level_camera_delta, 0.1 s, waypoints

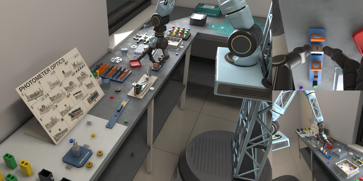R 123 837 1513, -3 100 2, -90 -4 43, 25, tips 0 -26 176, 30 114 166, 0 22 178, -30 118 163. Base. Camera 888, -1 58 82, 100 1 0

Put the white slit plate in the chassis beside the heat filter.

R499445498500499500486t500511496i500494504m500483494r500483511 B501500500
